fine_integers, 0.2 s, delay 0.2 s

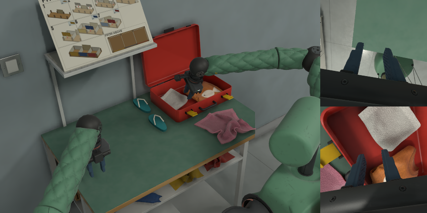R 857 -170 917, 41 -1 -91, 90 -16 41, 29. L 616 434 941, -1 0 -100, 1 -100 0, 36. Camera -407 791 1978, 69 -43 -58, -55 -83 -3
85731,-17013,91670,21492,18321,4451,2920,61593,43367,94122,31376,96,-93,3648

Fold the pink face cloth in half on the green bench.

82006,-18119,93889,24938,16419,2931,3220,61596,43363,94129,31376,95,-86,3648
